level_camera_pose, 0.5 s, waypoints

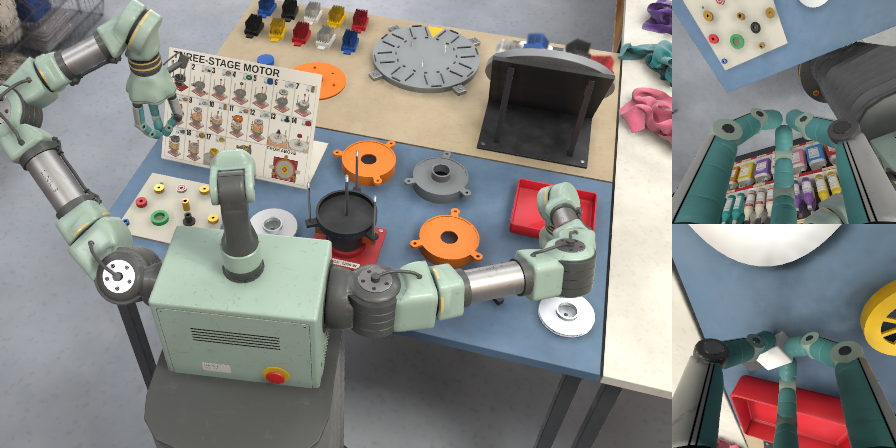R 529 1391 1150, 24 97 8, -73 13 67, 14, tips 0 -18 145, 8 4 141, -13 13 145. L -357 993 1176, 0 100 0, 99 0 -13, 5, tips 0 11 147, 9 -5 146, -9 -5 146. Base. Camera 2211, 0 74 68, 100 0 0
R632848538524597508427513567014t500500500i500500500m500500500 L411748544500600500599500487005t500500500i500500500m500500500 B500500500

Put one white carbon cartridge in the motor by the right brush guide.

R626832538522597508420513559000t500516492i490495494m515481488
